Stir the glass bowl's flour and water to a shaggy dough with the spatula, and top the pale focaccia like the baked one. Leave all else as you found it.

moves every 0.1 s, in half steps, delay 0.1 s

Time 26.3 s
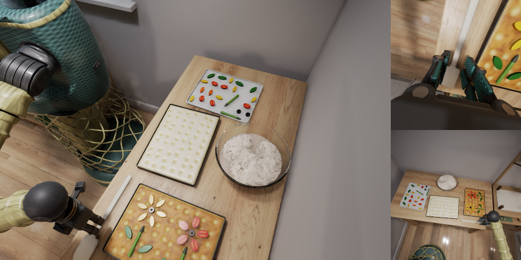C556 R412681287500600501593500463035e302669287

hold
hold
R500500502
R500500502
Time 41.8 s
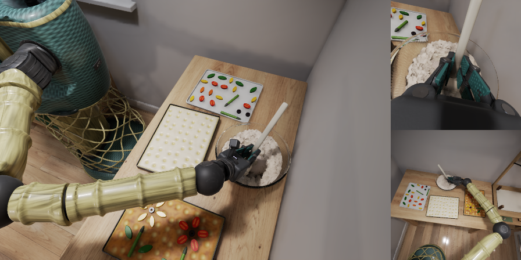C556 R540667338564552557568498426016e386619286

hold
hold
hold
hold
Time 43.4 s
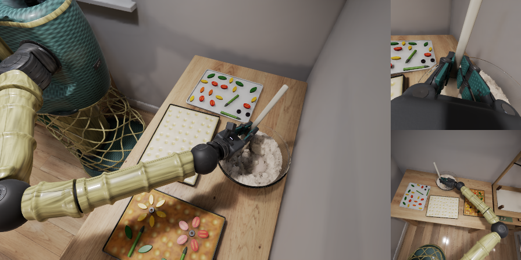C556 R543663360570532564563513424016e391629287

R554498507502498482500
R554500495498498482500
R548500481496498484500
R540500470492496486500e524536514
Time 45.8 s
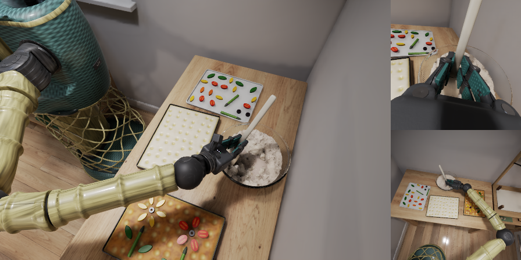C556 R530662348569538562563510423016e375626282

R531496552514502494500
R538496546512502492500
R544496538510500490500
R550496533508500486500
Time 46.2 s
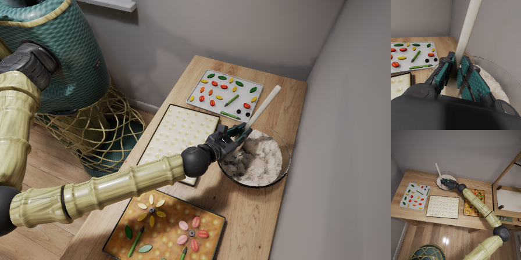C556 R536661357571531564563514423016e381629283

R554498523504500486500
R556496515502498484500e544556520
R556496505500498484500
R556500495498500484500
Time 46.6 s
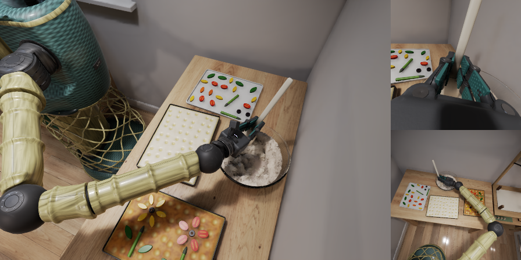C556 R549661363572521566566510425017e394640289

R552498483496498484500
R546498474494498488500
R534500460490500490500
R522498456488498492500e508510506
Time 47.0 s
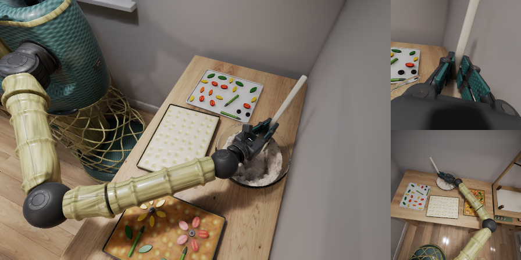C556 R559661359573517566567502426016e400645292

R510498470
hold
hold
hold
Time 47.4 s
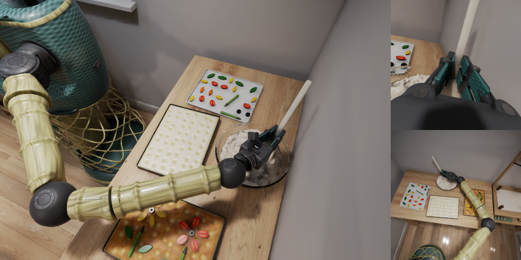C556 R562661353573518566568495427016e402647293

hold
hold
hold
R500500478492500498500
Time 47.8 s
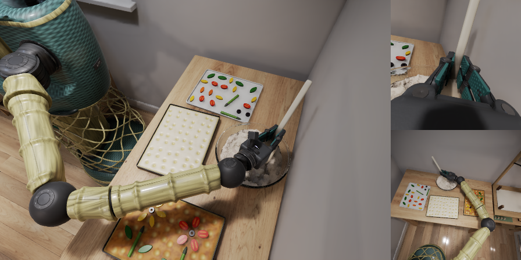C556 R562661353573518566568495427016e401647293

R498500454486498498500
R487500444484498500500
R479500448484498502500
R471500452486498504500e476482486
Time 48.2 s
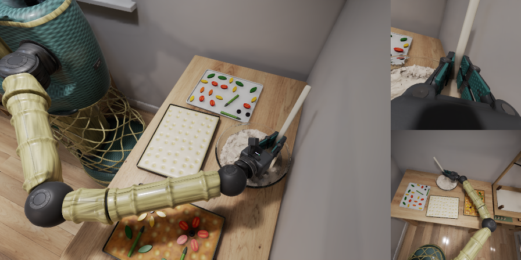C556 R560661343572524565568488428016e398642291

R466500458490498508500e468482484
R458500462492500510500e462474480
R452500471494502512500e460470480
R448498479496502514500e454472480
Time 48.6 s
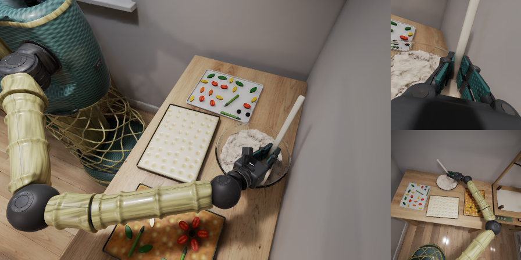C556 R552662334570533563570487429017e390638287

R444502485496502514500e454474480
R442506495500504514500e452482483
R442500501504506514500
R442500513506504514500
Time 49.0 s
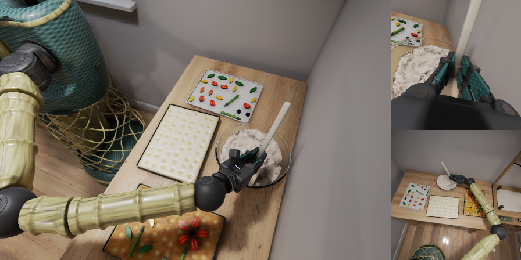C556 R540661332569539561568494427017e379633283

R446496523508504510500
R454494534510504508500
R464492544512504506500
R479494554512504504500
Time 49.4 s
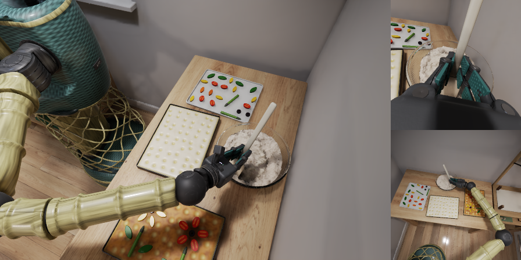C556 R529661337569539562566503425016e371631280

R493494558514504502500
R505494560514502500500
R515496558514502498500e524516506
R527498554512502496500e532524508
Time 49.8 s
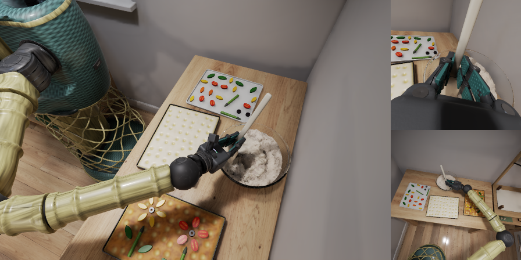C556 R528659349570533563564511424016e373632281

R535498552510502494500e542524510
R542496546510500492500
R546498540508500490500
R552498529506500488500
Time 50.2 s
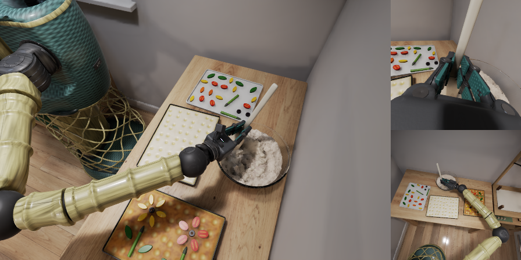C556 R535659358571526565564514424016e380635283

R556498521504500488500
R558496513500500486500
R558496505498498486500
R556498495498498486500e542548524
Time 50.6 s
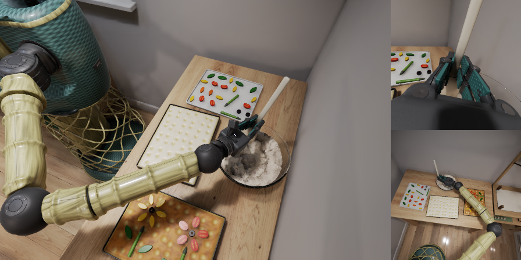C556 R549659363573518566566509425016e394643289

R556500487496500486500
R548500473494500486500
R538496462492500488500
R526498454490500492500
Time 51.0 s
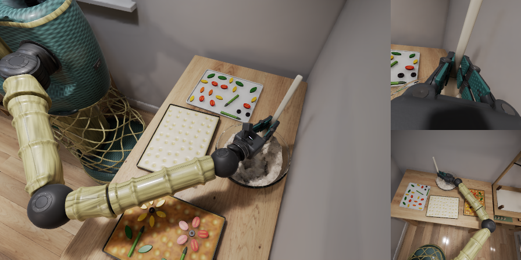C556 R560659359573514567567500426016e401650293

R513500448488498494500
R501500444486498496500e498498498
R491498444486500498500
R483500446486500500500
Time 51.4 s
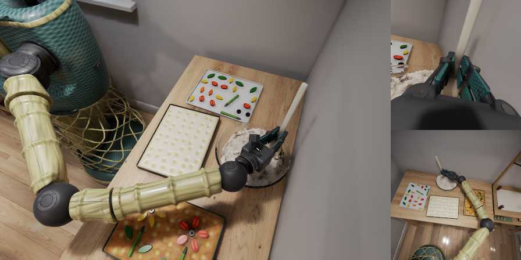C556 R562659347573518566568491427016e400649293

R475500448486498502500
R467500452488498506500
R460500456490500508500e464480480
R454500462492500510500
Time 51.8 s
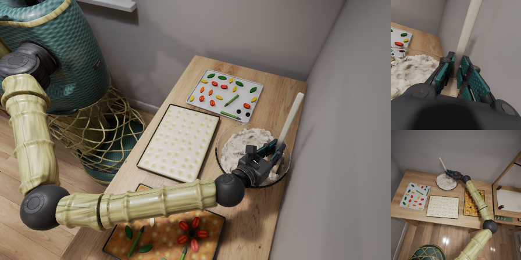C556 R556659335572525565569486429016e394645289

R450500471496500512500
R446500481498502512500
R444502489498504514500
R444502499500504514500
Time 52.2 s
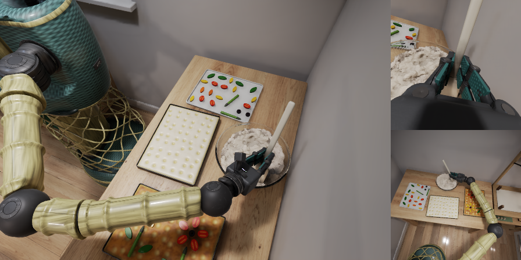C556 R545660330570533563569490428016e383639284

R448506507500504516500e454480484
R466506512498502512500
R488508514496500510500
R500506510
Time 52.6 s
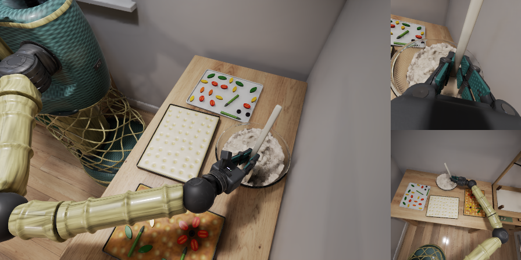C556 R536661331569539561568496427016e377636282

hold
hold
hold
hold
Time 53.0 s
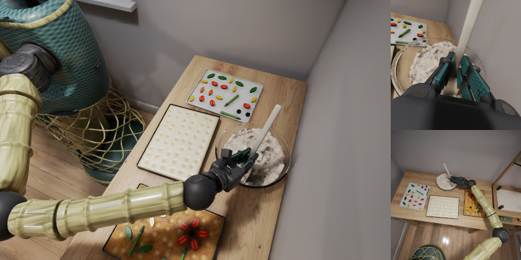C556 R536661332568540561568497427016e378636282

hold
R524502500496498496500
R548502497494496492500
R560502503496496488500
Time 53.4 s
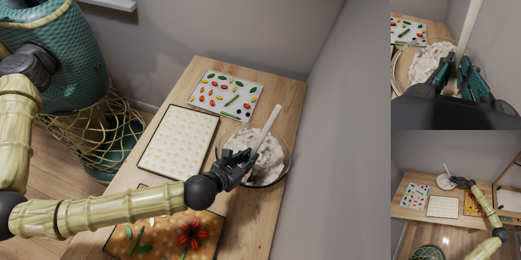C556 R538662331568540561569495427016e380636283

R558498511498496486500e548526519
R552496519502498486500
R550496527506500486500
R544496538508500486500
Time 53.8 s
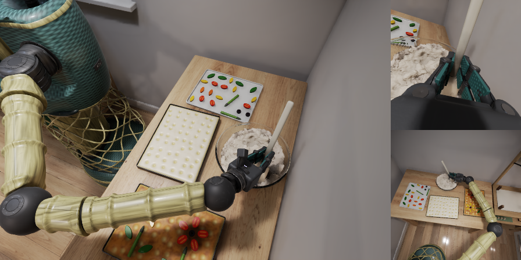C556 R551662333569535563570488430016e391640287

R538496546510500490500
R533496550512502492500
R525496554514502494500e524532516
R515498556516502498500e516526512
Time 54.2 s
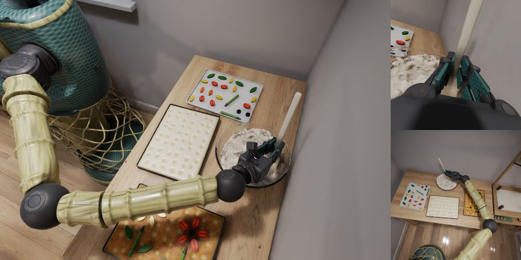C556 R560661343572525565569488428016e400647292

R505496558516502500500e510520508
R495498558516504502500
R485498556516504504500
R471498548514502508500
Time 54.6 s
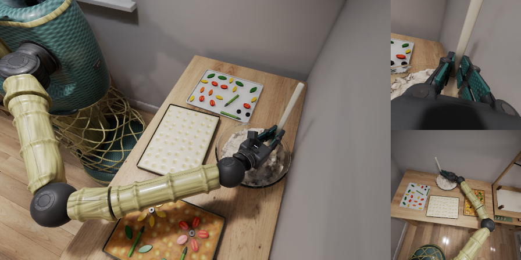C556 R561661354573519565567496426016e401648293

R460498538512500510500
R450500527508500512500
R446502515504502514500e460470478
R444500503502502514500
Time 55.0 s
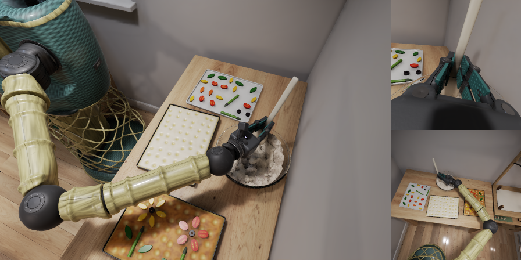C556 R551661362573520565565508425016e393643288

R444502493500502514500
R446500483496500514500
R448500475494500514500
R452502467490500512500
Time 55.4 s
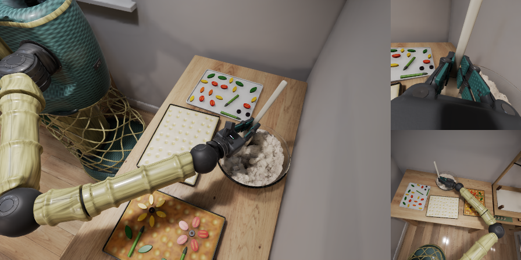C556 R539661360572527564563514424016e383634284

R458502460488498510500e458476486
R468502454488496508500
R477502448486496506500
R489502446486496504500
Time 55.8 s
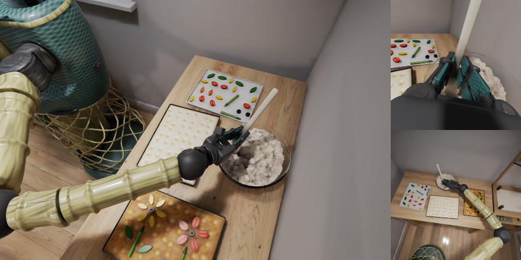C556 R531662351569537562563511423016e375630281

R499502446484496502500
R513506450484496500500
R526506454484494498500
R540506466484494496500
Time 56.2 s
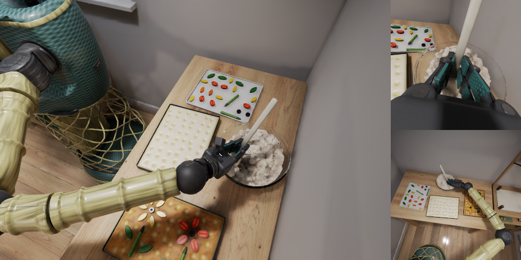C556 R532663339566544560566504425016e377629282

R552506477486494494500e544512514
R556504489490494492500e550518517
R556504497494496488500
R556500507498496484500
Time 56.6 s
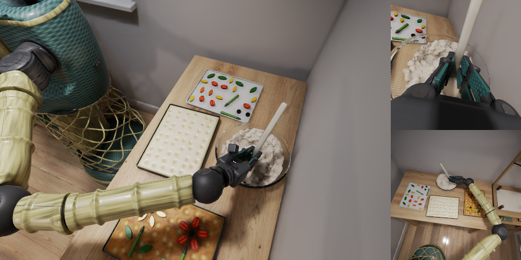C556 R543665334565546560570494429016e387632286

R552494517500496482500
R548496527504498484500
R544494536510500484500
R538496542514500488500
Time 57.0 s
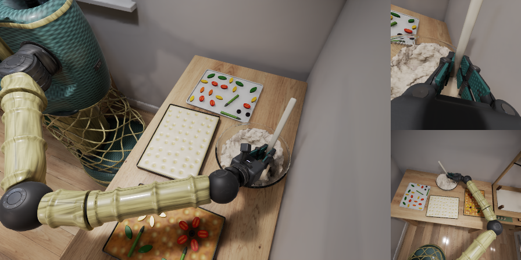C556 R554664338569538562570487430016e396637289

R531496548516502490500
R521496554516504494500e520538512
R511496556518504498500e510534508
R499498556520504500500e506524504
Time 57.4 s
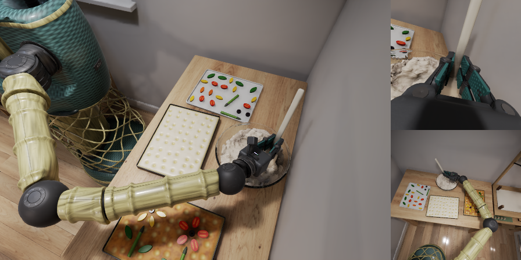C556 R560663348572528564568491428017e400642292

R491502552518504502500e500516500
R492498532512502502500
hold
R500500504
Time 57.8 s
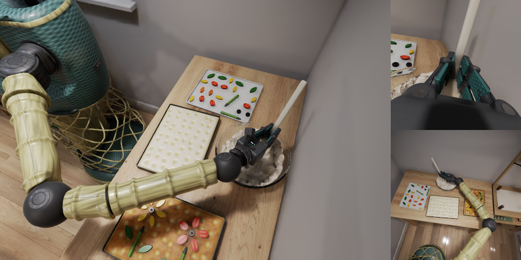C556 R559663357573522565567499425016e400644292

hold
hold
hold
hold
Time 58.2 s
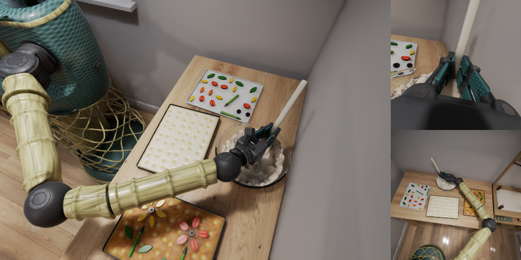C556 R559663357573522565567499426016e400644292

hold
hold
hold
R488498516504500504500
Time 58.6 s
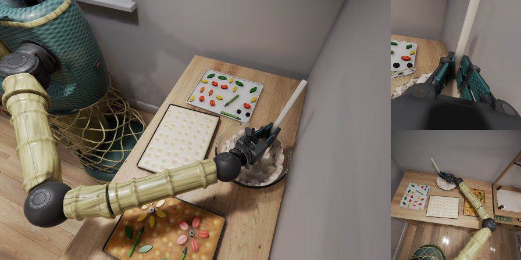C556 R559663357573522565567499426016e400644292

R472498526508502508500
R458498524508504510500
R450496517506502514500
R446500507502502516500
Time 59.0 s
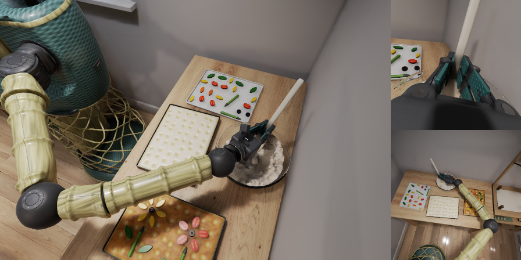C556 R552663361573523565565507424016e395639289

R446500495498502516500
R448500485496500516500e462458484
R452502477492500516500e462456486
R458504468488500514500e464460488
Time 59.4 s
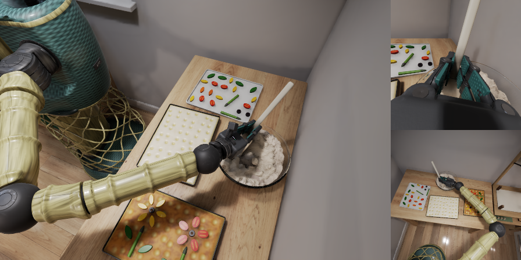C556 R542663360571531564563513424016e388631286

R462502462486498510500e466464490
R472502454486496508500e472476492
R481502448486496506500
R489500446486496500500
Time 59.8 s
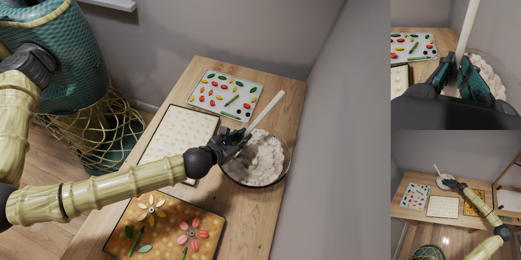C556 R534664351567542561563511423016e380624283

R495494444488494494500
R499484438494494488500
R505476438500494484500
R511470450506496476500
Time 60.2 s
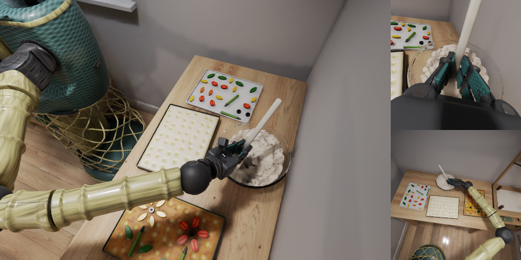C556 R533662337567542561566502425017e376627282

R516462464512496472500
R524462482512496470500
R534468500510498470500
R540480520506500476500e528548510
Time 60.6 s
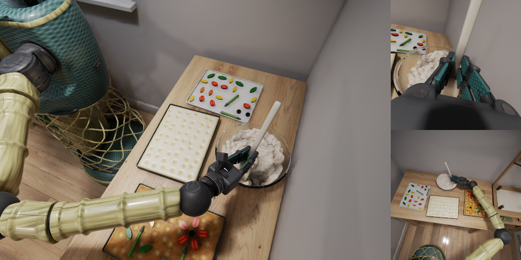C556 R537655330572524566569494428016e377636282

R544486532504500480500
R548492537502498486500
R554496539502500492500
R560500539
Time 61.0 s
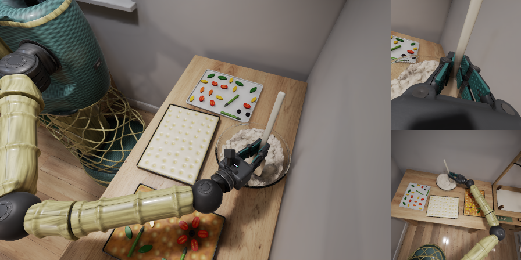C556 R547652337573513567568487428016e387642286

R560504537504502502500
R556510543506502506500
R547516550504502506500
R527518554504502508500e534508518
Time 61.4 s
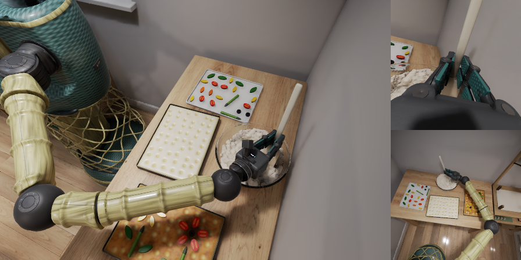C556 R559654344573512567568490427016e397643290

R505516558506502510500e514506508
R487516556508502510500e502498500
R475514552508502510500e492490494
R462512540508502512500e480484488
